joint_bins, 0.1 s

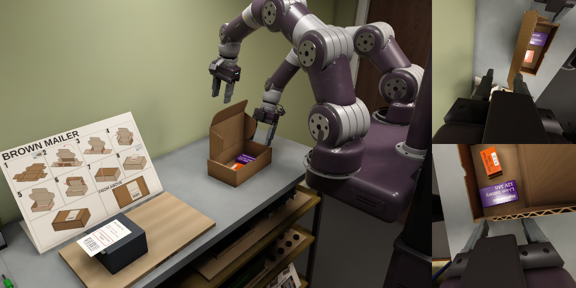R joints 0 44 40 59 36 45 -122, 513 -97 79, -4 41 -91, 100 8 0, 73. L joints -16 24 28 63 -5 53 -66, 563 64 294, 22 2 -98, -97 -9 -22, 46. Torso joints 780. Base. Camera -253 846 682, 66 -60 -46, -69 -73 -3

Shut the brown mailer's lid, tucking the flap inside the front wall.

128 128 128 128 128 128 128 199 128 128 128 128 128 128 128 125 128 128 128 128
